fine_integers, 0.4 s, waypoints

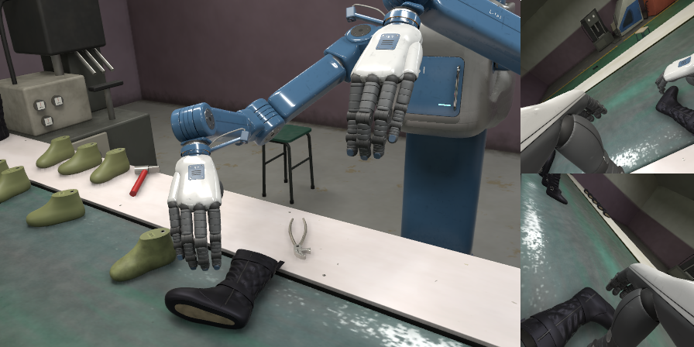R 980 -262 134, 3 4 -100, 82 57 5, 119, tips 21 -3 176, 30 136 178, 6 137 178, -18 137 173, -40 138 150. L 853 46 385, 0 0 -100, -100 0 0, 136, tips 21 15 175, 30 -148 177, 6 -149 178, -18 -150 173, -40 -147 146. Camera 1686 324 671, -78 -50 -38, -52 85 -6
97986,-26182,13411,14520,27723,791,11870,2135,-350,17637,2971,13640,17829,572,13661,17788,-1771,13744,17266,-3952,13800,15014,85344,4571,38517,-22201,22208,48,13630,2149,1549,17529,2989,-14850,17696,569,-14905,17790,-1773,-14991,17261,-3979,-14711,14581

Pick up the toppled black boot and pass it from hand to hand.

102337,-23620,11212,13578,27938,1062,11849,2150,-283,17672,2974,13657,17827,570,13679,17788,-1775,13724,17268,-3941,13786,15019,85356,4618,38507,-22206,22222,25,13630,2149,1549,17529,2989,-14850,17696,569,-14905,17790,-1773,-14991,17261,-3979,-14711,14581
